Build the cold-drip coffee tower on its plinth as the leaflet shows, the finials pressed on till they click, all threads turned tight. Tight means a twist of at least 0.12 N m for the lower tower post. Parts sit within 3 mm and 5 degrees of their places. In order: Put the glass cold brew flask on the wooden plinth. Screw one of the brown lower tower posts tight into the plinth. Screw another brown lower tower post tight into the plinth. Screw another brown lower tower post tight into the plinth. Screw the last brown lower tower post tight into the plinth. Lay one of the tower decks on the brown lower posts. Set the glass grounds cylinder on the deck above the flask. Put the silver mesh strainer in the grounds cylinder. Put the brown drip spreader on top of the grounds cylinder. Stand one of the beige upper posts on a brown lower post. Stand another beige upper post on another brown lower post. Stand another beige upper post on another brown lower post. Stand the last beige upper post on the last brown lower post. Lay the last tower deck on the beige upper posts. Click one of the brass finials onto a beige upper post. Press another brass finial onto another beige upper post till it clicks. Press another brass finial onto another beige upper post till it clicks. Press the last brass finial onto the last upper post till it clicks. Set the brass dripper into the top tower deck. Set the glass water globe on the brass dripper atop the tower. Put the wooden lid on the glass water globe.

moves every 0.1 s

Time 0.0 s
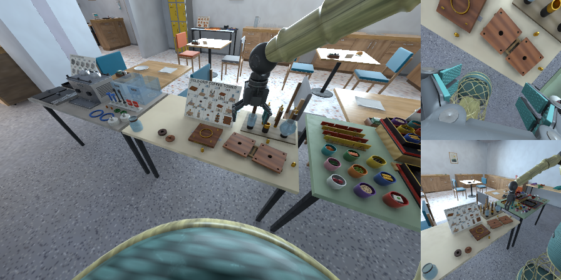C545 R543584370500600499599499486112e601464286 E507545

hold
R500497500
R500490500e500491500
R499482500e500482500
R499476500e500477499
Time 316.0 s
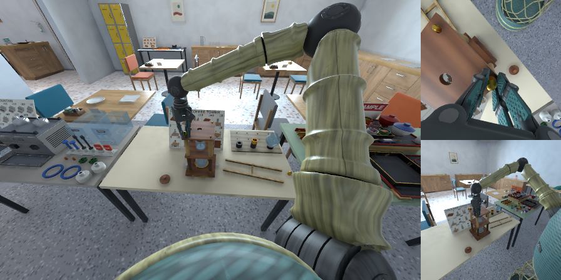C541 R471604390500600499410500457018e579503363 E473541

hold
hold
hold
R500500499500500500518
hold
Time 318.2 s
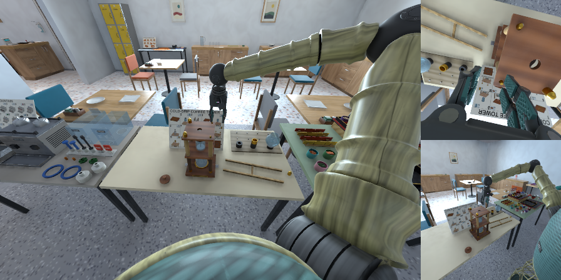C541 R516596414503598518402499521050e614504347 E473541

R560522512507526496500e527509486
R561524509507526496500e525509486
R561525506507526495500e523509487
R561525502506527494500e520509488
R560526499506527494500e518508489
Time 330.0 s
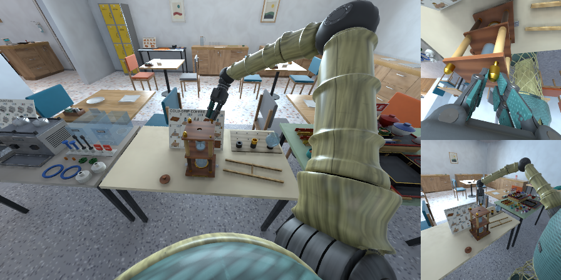C541 R504597419462574445582500443021e586502360 E473541

R499505498
R500505499
R500505499
R500505499
R499505499
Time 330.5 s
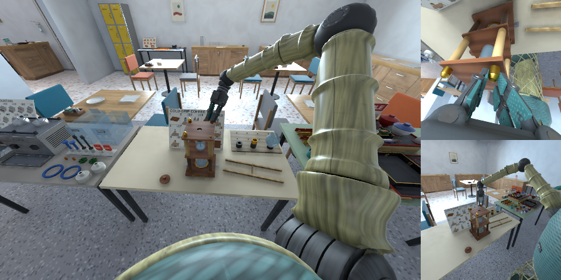C541 R504600418462574445582500443021e586503361 E473541

R499504499
R499503500
R500505500
R500506499
R500507499
R500509500
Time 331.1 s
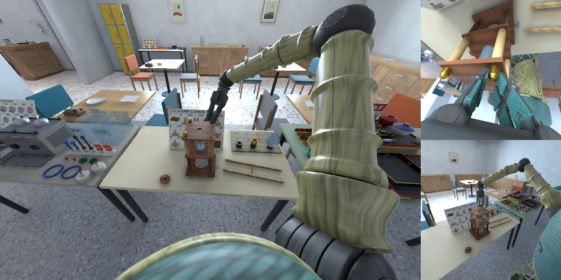C541 R504600419462574445582500443021e586503362 E473541

R500510500
R500500500
hold
R499499499
hold
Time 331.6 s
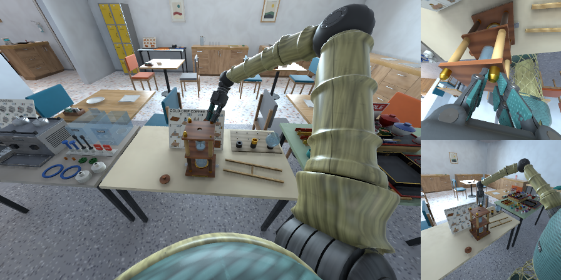C541 R504600419462574445582500443021e586503361 E473541

hold
hold
R500499500500500500515
hold
R499499499
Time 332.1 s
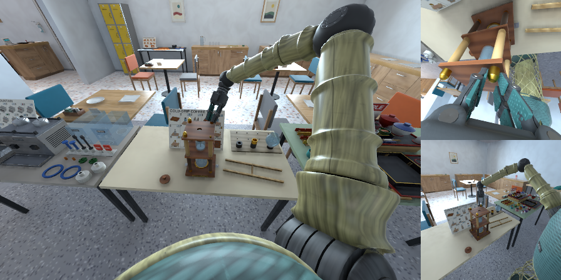C541 R504600419462574445582500443032e586503361 E473541

hold
hold
hold
R500492499
R500485499
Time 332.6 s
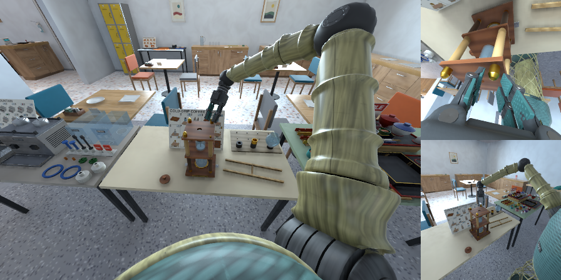C541 R504598418462574445582500443036e586503361 E473541

R499482499
R499484500
R499491500
hold
hold
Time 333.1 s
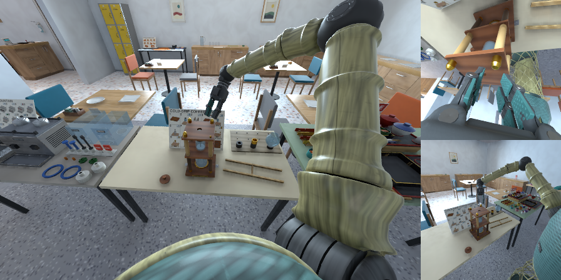C541 R504593418462574445582500443036e586500359 E473541

hold
hold
hold
R500499499
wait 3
R499499499
R499499498 B501500499
R499499496 B503500498
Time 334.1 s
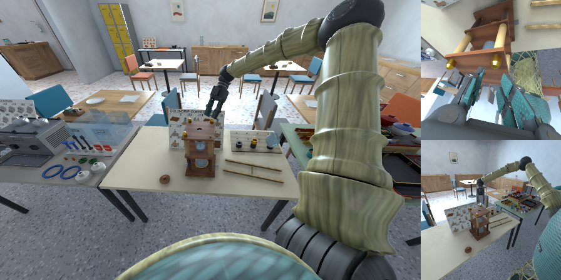C541 R504593418462574445582500443036e586500359 E473541

R500500495 B505500497
R500500495 B506500496
R500500494500499500500 B507500495
R499499492 B509500494
R498499490500499500500 B511500493
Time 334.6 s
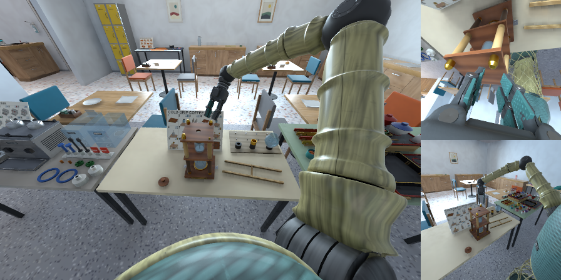C541 R504593414463574445583500444036e587499357 E473541

R497500489 B512500492
R496500489500499500500 B512500491
R496499487500498500500 B513500491
R495499486 B515500490
R494500486500498500500e503498497 B515500490
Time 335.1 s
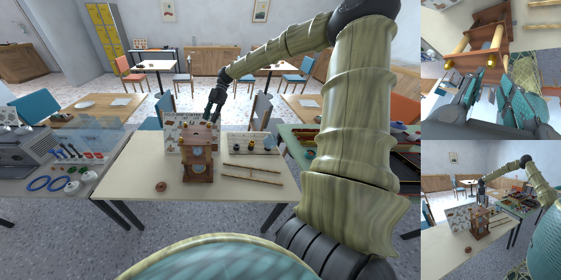C541 R502593408464575444584500446036e588496355 E473541

R494500486e502498498 B516500489
R495499485500498500500e501496497 B516500489
R494499485500498500500e500496497 B516500489
R493499484500498500500e499496497 B517500489
R493499484500498500500e499496497 B518500489
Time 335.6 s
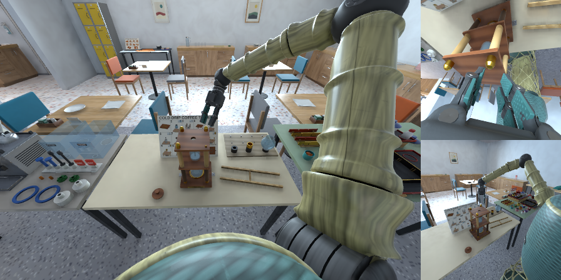C541 R499593400466574443586500450036e588494353 E473541

R493500485500498500500e499496497 B517500489
R493500484500498500500e499496497 B516500489
R494499484500498500500e499496498 B516500489
R493499484500498500500e498496498 B516500489
R493500486500498500500e498497498 B515500490
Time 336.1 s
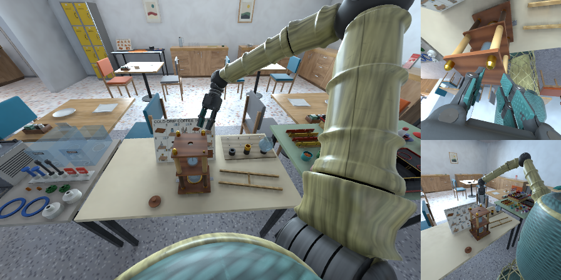C541 R495593392468575441588500453036e588492352 E473541

R493500487500498500500e497498498 B514500491
R494499488500498500500e497497499 B513500492
R494499488500498500500e497497499 B512500492
R494499489500498500500e497498499 B511500493
R495500491500498500500e498499499 B509500494
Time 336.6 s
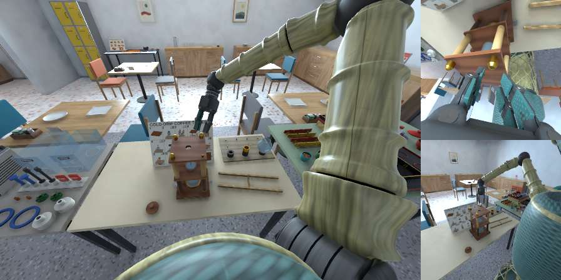C541 R492593386471575440590500456036e587490351 E473541

R495499492 B508500495
R495499493500499500500 B507500496
R495500494 B505500497
R496500496500499500500 B503500498
R497499497500499500500
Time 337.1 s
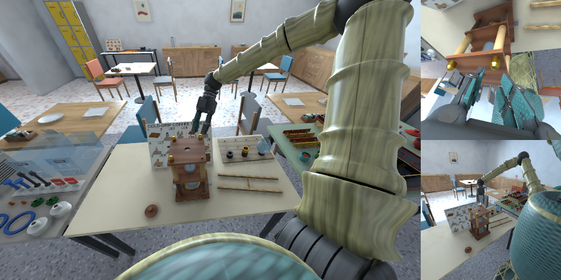C541 R490593383472575440591500458036e585490351 E473541

R497499498
R496500499
hold
hold
hold
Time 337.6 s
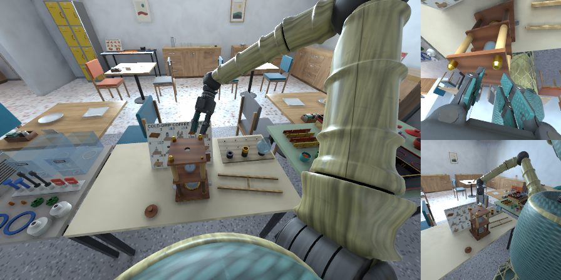C541 R489593383472575440591500458036e584489351 E473541

R499491503
R496480508501499500500
R492470521506492498500
R489465535511483496500
R485466546516477495500e456490503
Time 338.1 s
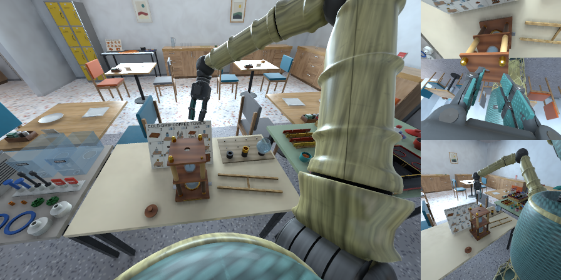C541 R486580395484582445596501474036e576485350 E473541

R483470552518474496500
R483474557520473498500
R483480559520472500500
R481489561520472501500e468508511
R480499561520472503500e475513514
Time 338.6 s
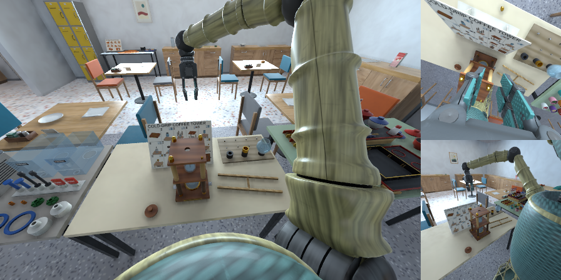C541 R478569422505596471598501519036e555485354 E473541

R481513561520472506500e484517515
R483525557520473508500e493521517
R485537549519473510500
R486547542518472512500
R488554533516472514500
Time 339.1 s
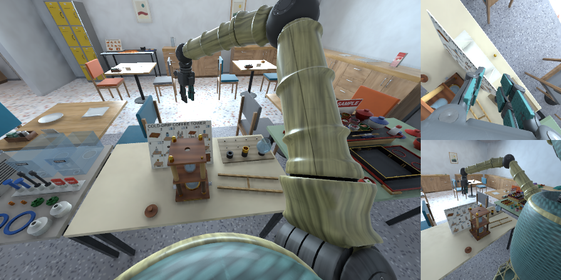C541 R469587452493599507573501568036e553497364 E473541

R491558526515472515500e534539523
R493561520513473517500
R494562516511473518500
R495560512509474518500
R496557509507475518500e532561519
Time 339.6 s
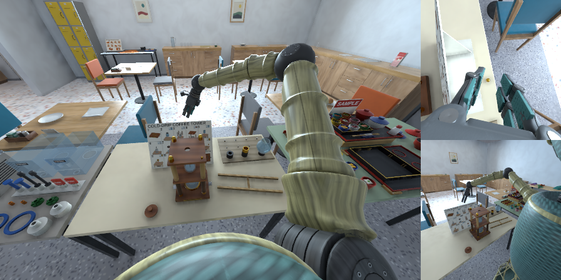C541 R465616461462591514536501593036e570524376 E473541

R497555507505477518500e521557516
R499554505504477518500e516559514
R500554503502478517500e510563513
R500555502500478517500e499564512
R499554502499478517500e486562511
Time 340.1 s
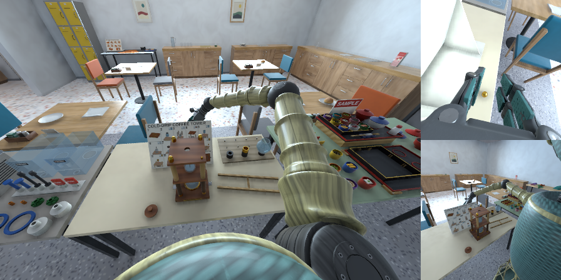C541 R464647464431572492490501599036e575555384 E473541

R498551500499480515500e478558509
R497546499498483513500
R498537498498488510500
R500529498498492507500
R500517498
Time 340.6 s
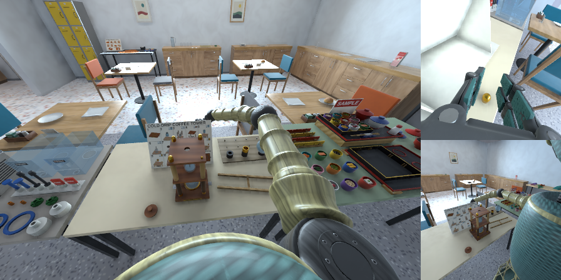C541 R463667464423558471465500594036e563581387 E473541

R499506499500499501500
hold
R500499499
hold
R500500500
hold
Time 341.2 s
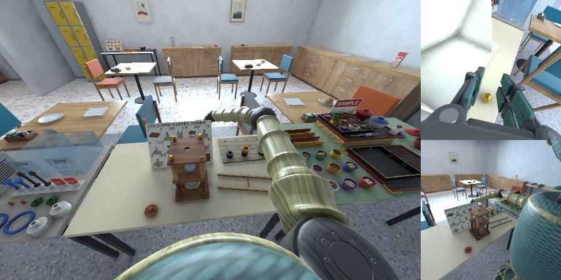C541 R463668464423557471465500594036e563583387 E473541

R500499501
hold
hold
hold
R499508501
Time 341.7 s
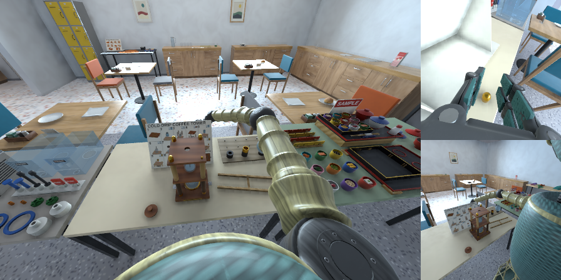C541 R464668465423557471465500594036e562583387 E473541

R498515502
R498520502
R500518502
R500515500
R500511499
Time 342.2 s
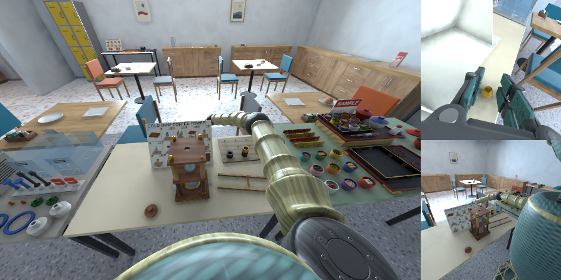C541 R463676466423557471465500594036e557590386 E473541

hold
hold
hold
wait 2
R500500499
hold
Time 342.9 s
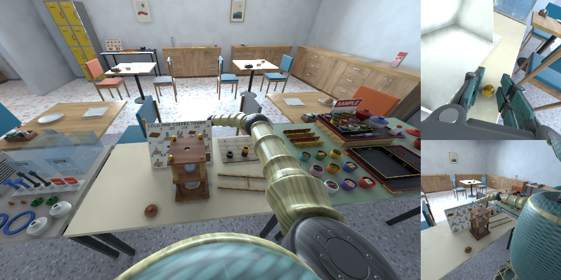C541 R463678466423557472465500594036e557591386 E473541

hold
hold
R499499499500500500464
hold
hold
R500500500
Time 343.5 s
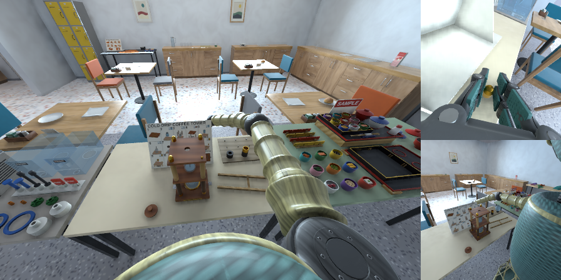C541 R463678465423557471465500594021e557591386 E473541

R500496500
R500490500
R500482500
R500474500
R499473499
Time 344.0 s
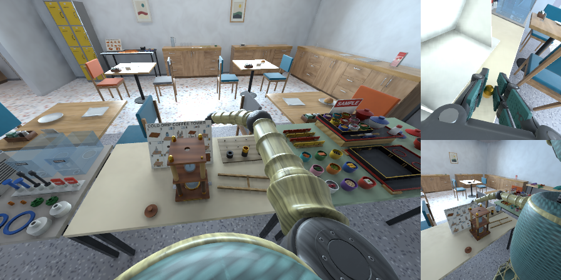C541 R463671466423557472465500594020e560586387 E473541

R499479499
R500488500
R500495500
hold
hold
hold
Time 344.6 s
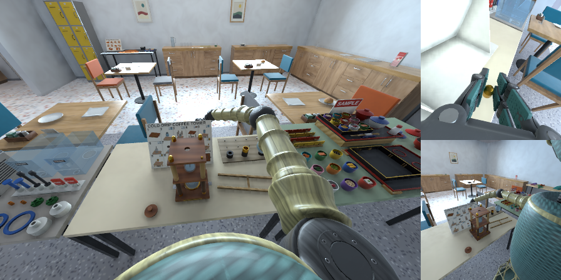C541 R463665465423557471465500594020e562582387 E473541

R499488500
R500474499
R501457498500498500500
R501446496500496500500
R501438494500494500500
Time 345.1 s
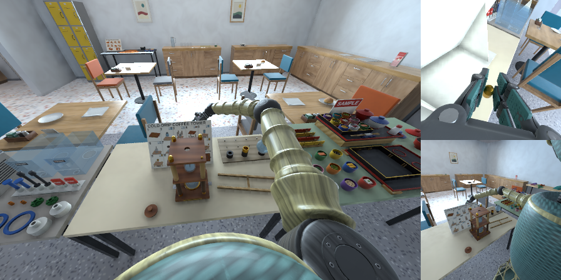C541 R463649465424557470463500593020e566572387 E473541

R502435490500494500500
R503434486500493500500
R504435483500493500500
R506437477499493500500e519465492
R507439471499493500500e525467489
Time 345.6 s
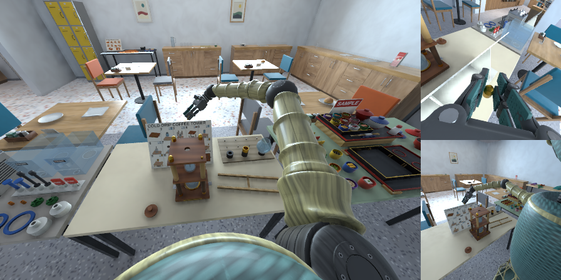C541 R466616457428557462453499588020e574552384 E473541

R509442465499494500500e530469487
R511448459499493500500
R513454453499493500500
R514460447500493500500
R515468442500493500500
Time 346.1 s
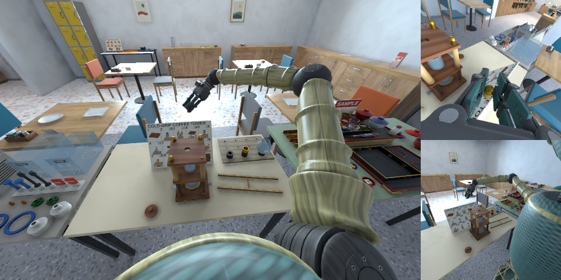C541 R472590434432558455444499583020e593537375 E473541

R517475439499493500500
R517482437499493500500
R517488436499493500500
R518494434499493500500
R518498434499493500500e535507481
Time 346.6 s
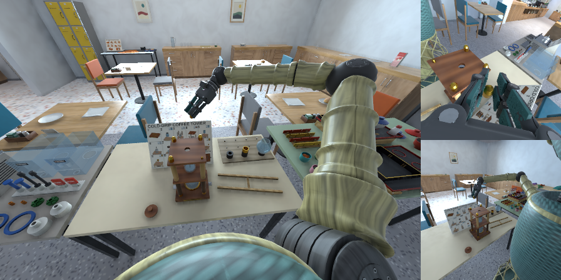C541 R480581400437558447435499576020e614532363 E473541

R517502434499493500500
R518506435499492500500
R518511436499493500500
R517515437499493500500
R515520442499493500500
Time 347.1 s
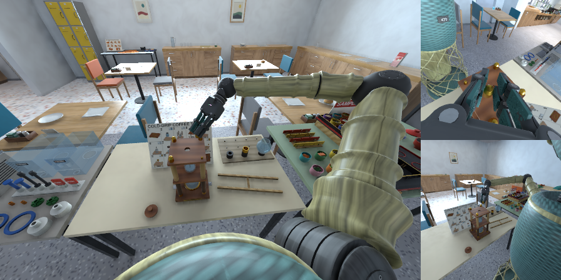C541 R489586366444557440427499568020e631538352 E473541

R513522452500494499500
R508521468
R505518483
R502511494
hold
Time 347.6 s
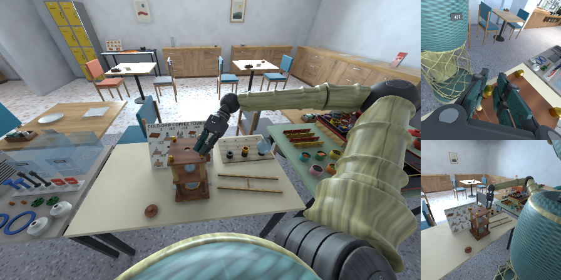C541 R494596351447558437423500564020e636543349 E473541

hold
hold
R499501499
R499503500
R499504501
R499504500
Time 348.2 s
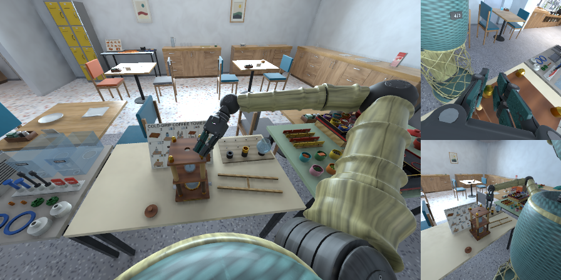C541 R493597352448558437423500564020e636543350 E473541

R499505500
R500505499
R500505500
R500504500
R499504500
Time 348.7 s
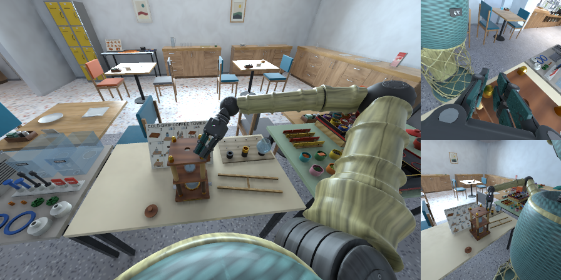C541 R493599352448558437423500564020e635543350 E473541

R499505499
R499504499
R500503499
R500503500
R499505500
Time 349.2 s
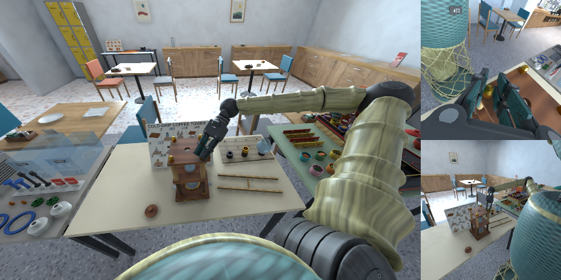C541 R493601352447557437423500564020e635544350 E473541

R499506500
R500507500
R500499500
hold
R499500500500500500500
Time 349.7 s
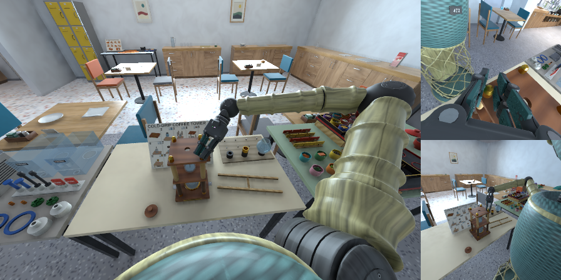C541 R493601352448558437423500564020e635544350 E473541

hold
hold
hold
R499500499500500500515
hold
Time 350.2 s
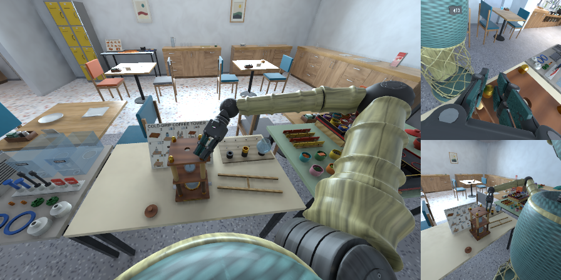C541 R493601352448557437423500564027e635544350 E473541

hold
hold
hold
hold
R500489500
R500480500
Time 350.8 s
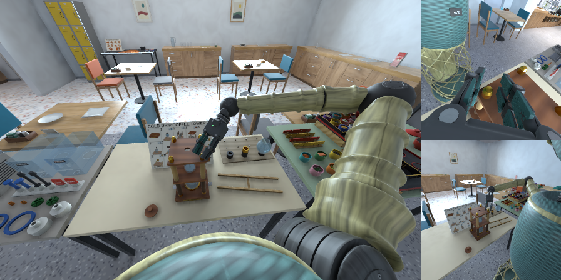C541 R493598352447557437423500564036e635543350 E473541

R502476501
R505479505
R514490516501500499500
R524503527504499497536
R533516536507499494500
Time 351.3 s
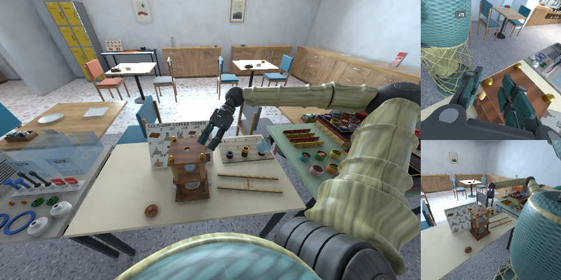C541 R502593360449562439423499564052e639543347 E473541

R538525541510500491500
R539529542512500490500
R539531542513500489500
R539533543513500489500
R539534542513499489500e505507497
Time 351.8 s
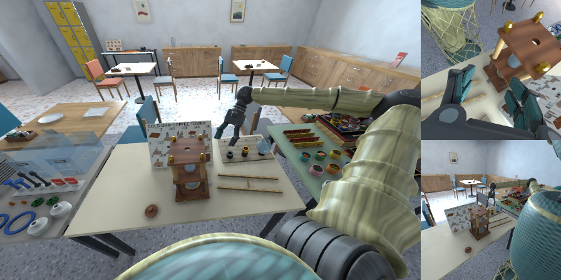C541 R523610383461580454423500564072e644547343 E473541

R539535541513499489500
R538535541514500489500
R538536541514500488500
R537537540513500488500
R537538540513500489500
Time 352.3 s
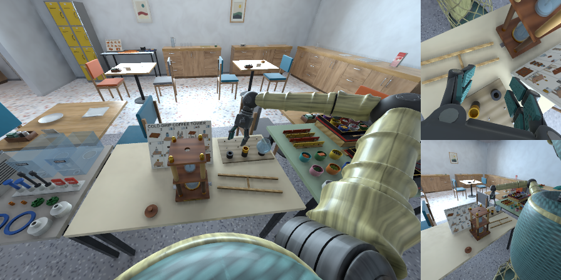C541 R544629405478594474423500564072e645550342 E473541

R537539540514500489500e500507502
R536540539514499489500
R534541537514499489500
R530540533513500490500
R525537526511500492500
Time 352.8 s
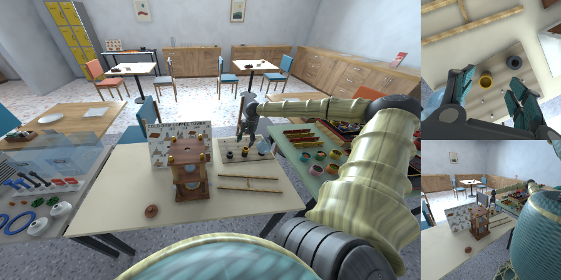C541 R562651424496600495423500564072e643552345 E473541

R516529517507500495500
R507521508504500497500
R502511503
hold
hold
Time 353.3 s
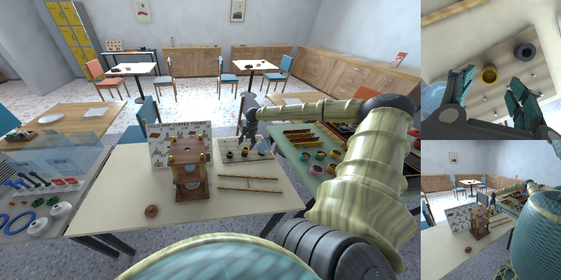C541 R565658427500600500423500564072e641552347 E473541

hold
hold
R499500500
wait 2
R500507498
R501515497
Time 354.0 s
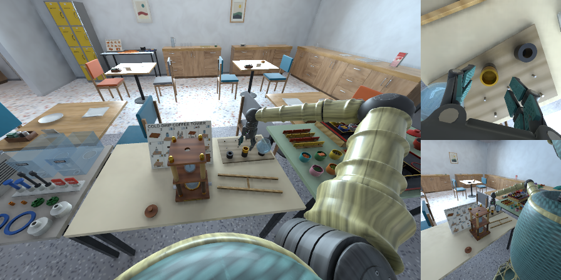C541 R565661427500600500423500564072e640552348 E473541

R501518497e498506503
R500517499e498505503
R500515499e497504504
R500510499
R499505499
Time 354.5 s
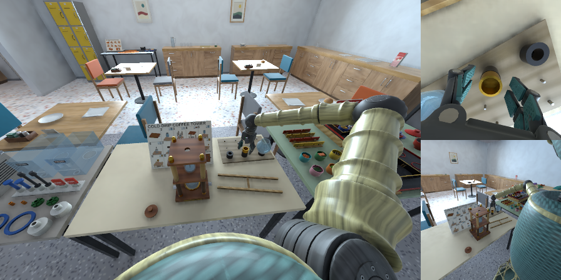C541 R566668426500600500423500564072e639554349 E473541

hold
hold
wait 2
R500500499500500500462
hold
hold
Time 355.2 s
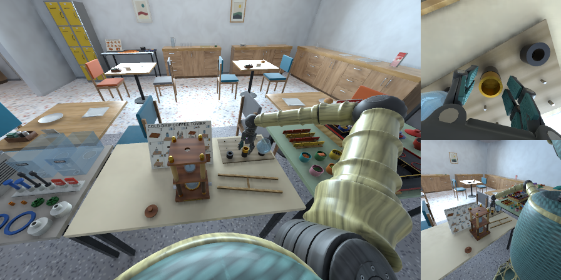C541 R566669426500600500423500564051e639554350 E473541

R499499500
hold
hold
R500498500500500500493
R500493500
R499485500
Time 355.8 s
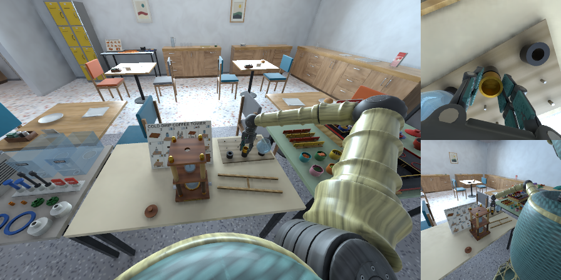C541 R566668426500600500423500564040e639554349 E473541

R499477500
R499473499
R499476499
R500483500
R500491500
